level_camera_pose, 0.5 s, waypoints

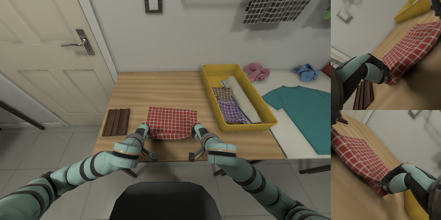R 131 504 232, -6 98 20, -9 -21 97, 0, tips 15 38 103, 18 47 105, 4 42 103. L -82 502 231, 5 98 21, -9 21 -97, 0, tips 11 -41 101, 18 -47 105, 3 -46 104. Base. Head 0 46. Camera 550, 0 80 59, 100 0 0
R533626308494598520491479597000t500500500i500500500m500500500 L480625308505598521491521403000t500500500i500500500m500500500 B500500500 E500500

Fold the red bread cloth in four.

Rt503527484i499478489m500493496 L480625307506598521491521403000t506476486i499522489m501509495
